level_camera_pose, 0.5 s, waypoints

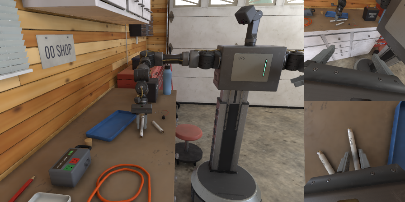R -55 469 891, 0 87 -50, -100 0 0, 27. L 650 208 821, -78 48 41, 50 8 86, 110. Camera 492, 0 34 94, 100 0 0
R486617473500587450400500500027 L663552455422548541550508586110

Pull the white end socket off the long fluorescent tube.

R486619473500587450400500500020
